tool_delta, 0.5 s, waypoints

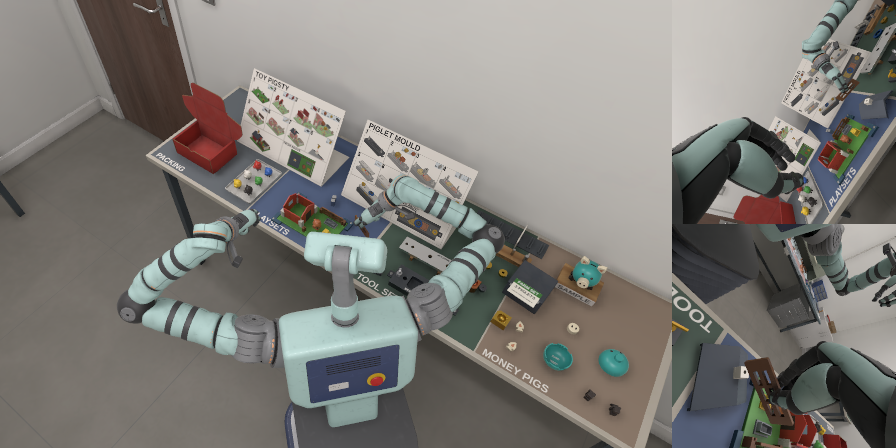R 112 1293 979, -26 93 25, -83 -8 -55, 0, tips 12 34 104, 16 45 105, 3 45 106. L -212 1088 813, -3 91 42, -62 31 -72, 14, tips 13 -26 105, 18 -52 105, 3 -52 105. Base. Camera 1420, 2 80 60, 100 -2 0

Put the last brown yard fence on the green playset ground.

R501500500500500500500t500517493i500488495m501494497 L503500499500500500501t500500499i500500500m500500500 B507509534
